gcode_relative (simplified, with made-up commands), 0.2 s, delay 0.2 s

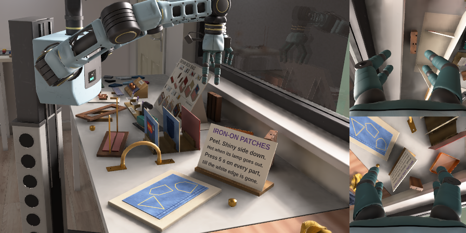R 552 -142 328, 0 0 -100, 0 100 0, 112, tips 19 -66 131, 19 66 131, -19 66 131, -19 -66 131. L 577 407 271, 8 5 -100, -86 -49 -9, 66, tips 19 41 131, 19 -41 131, -19 -41 131, -19 42 131. Base. Camera 569 -1399 603, -10 94 -32, 99 11 3

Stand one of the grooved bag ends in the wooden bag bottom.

T2 G91 G1 X-2.0 Y-1.3 Z-26.2 A0.0 B0.0 C0.0 S24.9
T2 M100 (thumb) 0.0 -8.2 -2.0
T2 M100 (index) 0.0 11.8 -2.9
T2 M100 (middle) 0.0 11.8 -2.9
T2 M100 (ring) 0.0 -12.7 -3.0
